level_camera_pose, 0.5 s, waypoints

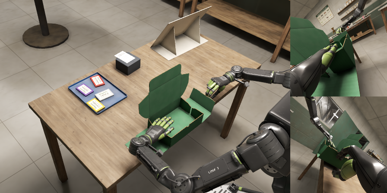R 418 1054 1132, -56 73 -40, -59 -68 -43, 43, tips 15 18 124, 23 75 125, 6 76 125, -10 40 66, -21 39 60. L 146 1114 871, 39 85 35, -45 50 -74, 28, tips 51 -105 74, 27 -143 97, 4 -153 102, -17 -145 97, -40 -123 85. Base. Camera 1921, 3 69 72, 100 -5 0
R604764533444573460441432457043t500500500i500500500m500500500r500500500l500500500 L536778468539585535455550426028t500500500i500500500m500500500r500500500l500500500 B500500500

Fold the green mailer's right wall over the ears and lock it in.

R598767527437562454450422464043r500500499 L537782467539585535455550426029t500501502i501500500
